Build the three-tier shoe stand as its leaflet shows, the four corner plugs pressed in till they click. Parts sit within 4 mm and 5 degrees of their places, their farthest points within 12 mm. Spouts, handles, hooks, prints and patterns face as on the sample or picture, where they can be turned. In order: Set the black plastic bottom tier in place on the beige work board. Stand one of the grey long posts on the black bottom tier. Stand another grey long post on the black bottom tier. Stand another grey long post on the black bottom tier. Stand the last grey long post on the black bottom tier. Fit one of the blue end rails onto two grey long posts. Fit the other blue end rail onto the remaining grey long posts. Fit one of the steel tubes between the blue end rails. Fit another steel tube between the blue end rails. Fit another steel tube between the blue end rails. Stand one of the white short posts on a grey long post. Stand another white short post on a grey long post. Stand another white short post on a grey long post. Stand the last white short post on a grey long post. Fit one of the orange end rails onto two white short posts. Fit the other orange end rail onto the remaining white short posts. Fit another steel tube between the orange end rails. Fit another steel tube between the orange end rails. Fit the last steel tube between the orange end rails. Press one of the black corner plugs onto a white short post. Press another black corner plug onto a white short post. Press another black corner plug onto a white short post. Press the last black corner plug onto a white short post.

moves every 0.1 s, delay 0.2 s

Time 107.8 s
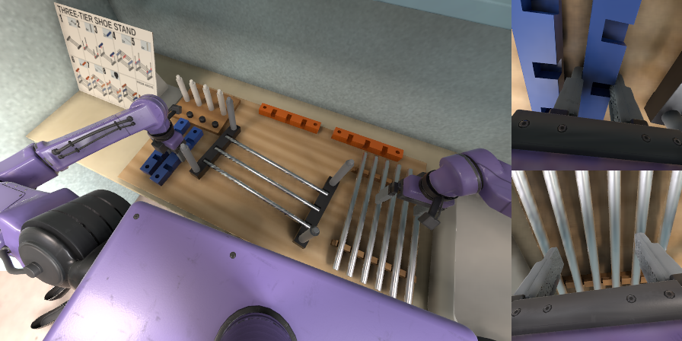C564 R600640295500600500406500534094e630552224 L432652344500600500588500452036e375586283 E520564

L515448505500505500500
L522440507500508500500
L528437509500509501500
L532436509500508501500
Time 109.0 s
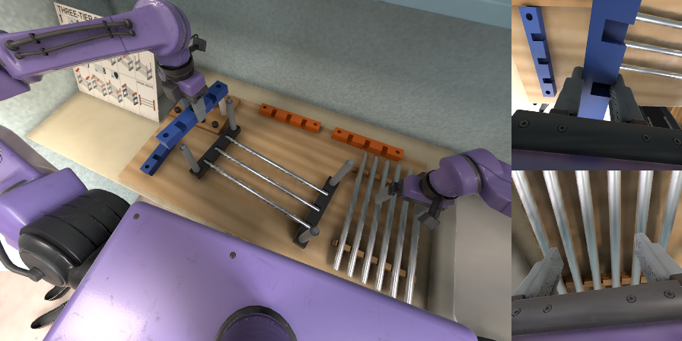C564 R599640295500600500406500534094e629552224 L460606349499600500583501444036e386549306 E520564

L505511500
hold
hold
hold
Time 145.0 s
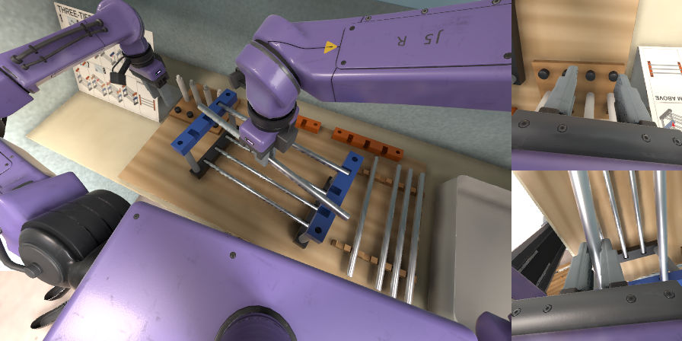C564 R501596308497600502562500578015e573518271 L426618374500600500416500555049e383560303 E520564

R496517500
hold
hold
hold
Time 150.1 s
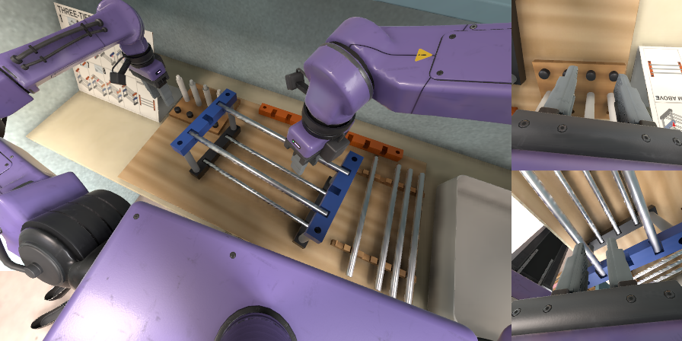C564 R529592302499600500585501553027e596515252 L426618374500600500416500555049e382560303 E520564

R561522489500525499500
R559528490500525499500
R557533492500525499500
R554538493500525499500
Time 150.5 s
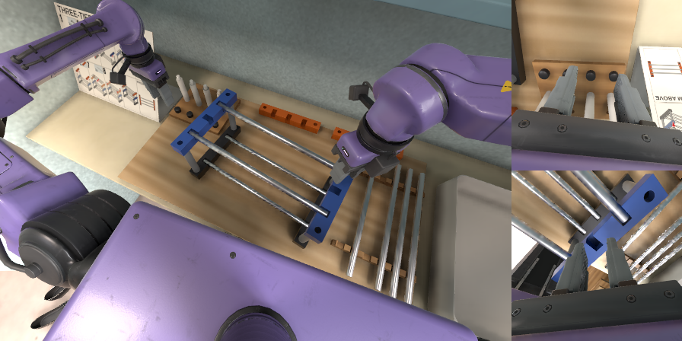C564 R550598298499600500596501526027e609520240 L426618374500600500416500555049e382560303 E520564

R551544494500525499500
R547549495500525499500
R542556496500525499500e515520495
R537561497500524499500
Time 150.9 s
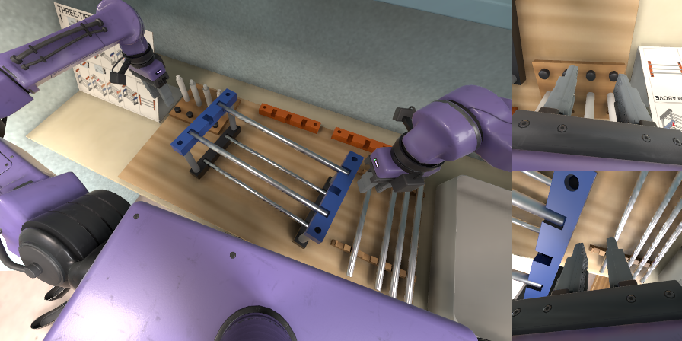C564 R567610296499600500600501498027e617527233 L426618374500600500416500555049e382560303 E520564

R530565498500523499500
R522564498500521499500
R514555499500517499500
R507542499500512499500
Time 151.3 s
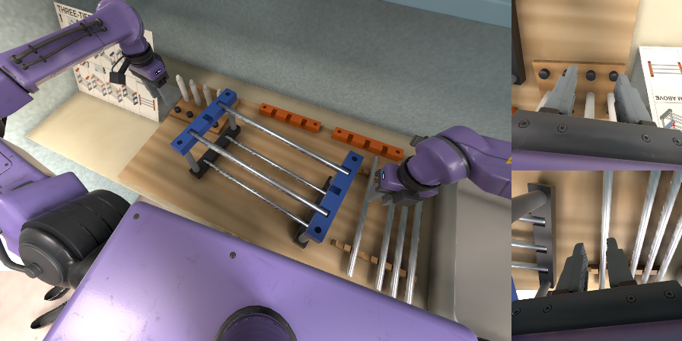C564 R578627295499600500597501474027e620532234 L426617374500600500416500555049e382560303 E520564

R503525500
hold
R500504499501501500500
hold
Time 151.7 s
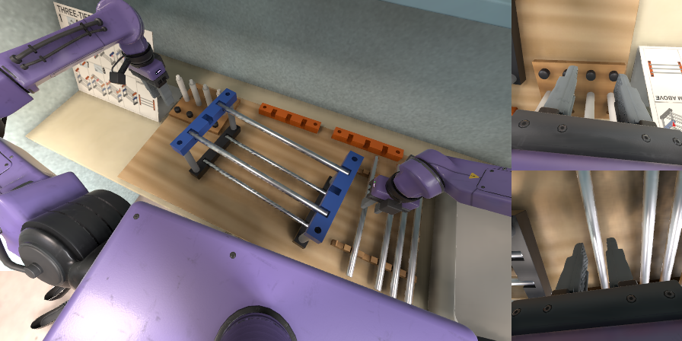C564 R582643295500600499591500459027e622538241 L426617374500600500416500555049e382560303 E520564

hold
hold
R500509500
R499518500
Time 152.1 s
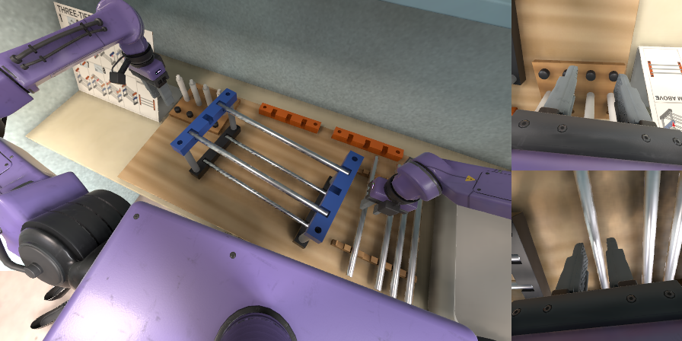C564 R582643295500600500591500458027e622538241 L426617374500600500416500555049e382560303 E520564

R499524500
R499522501
R500515500
hold
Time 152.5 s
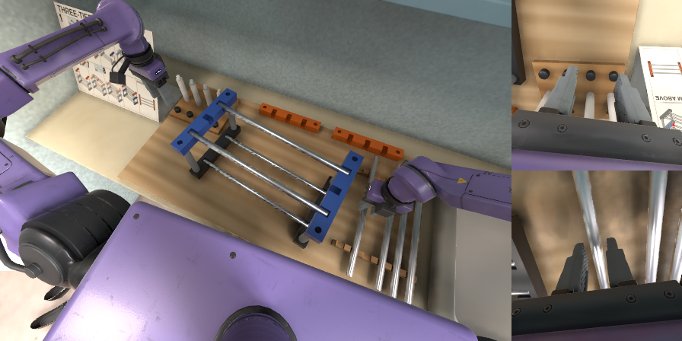C564 R581649295500600500591500458027e622541245 L426617374500600500416500555049e382560303 E520564

hold
R500500500500500500473
R500500500
hold
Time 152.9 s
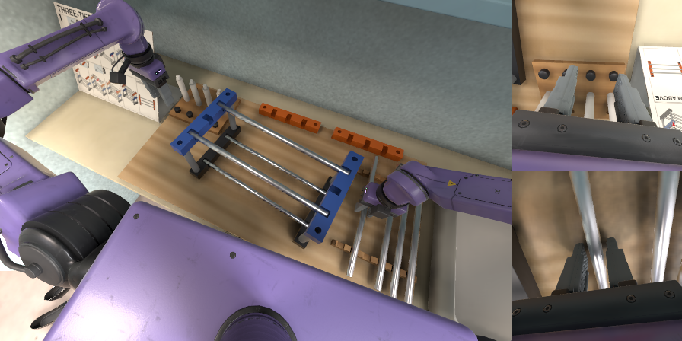C564 R581652295500600500591500458027e622542246 L426617374500600500416500555049e382560303 E520564

hold
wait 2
R500493500
R500485500
R500471501500496500500
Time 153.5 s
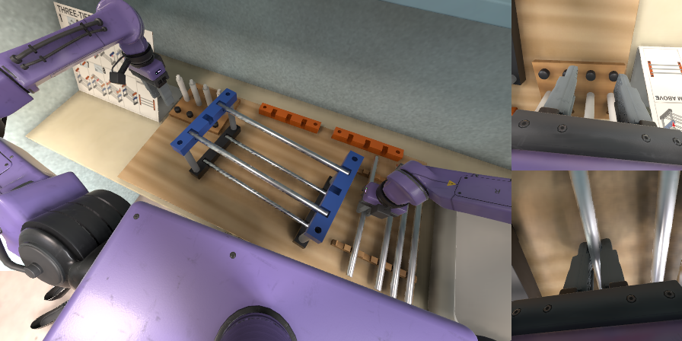C564 R581652295500600500591500458015e622542246 L426617374500600500416500555049e382560303 E520564

R500458501500492500500
R498444503500486500500
R496435505500482500500
R491431508500479500500
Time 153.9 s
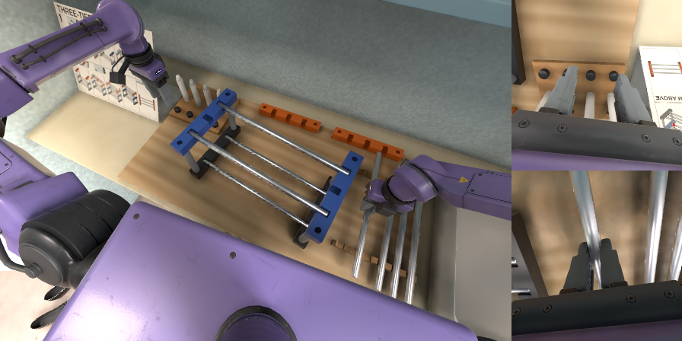C564 R581642295500600500593500463015e622537239 L426617374500600500416500555049e382560303 E520564

R486430512500478500500
R479432515501477500500
R472435517501476500500
R463442518501475500500
